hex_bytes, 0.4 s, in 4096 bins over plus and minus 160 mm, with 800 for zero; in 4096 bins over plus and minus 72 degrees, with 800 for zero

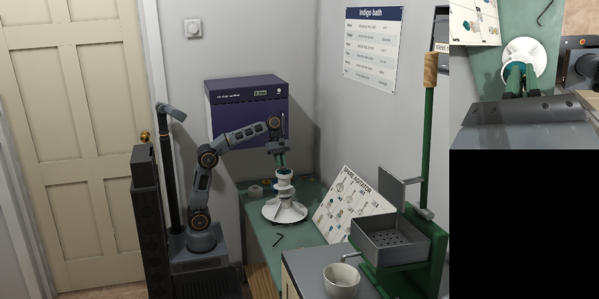R 213 684 1552, 12 91 -40, -96 0 -28, 11. Base. Camera 963, -2 36 93, 100 6 0

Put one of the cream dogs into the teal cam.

7D57F787E800800800EDD800800800
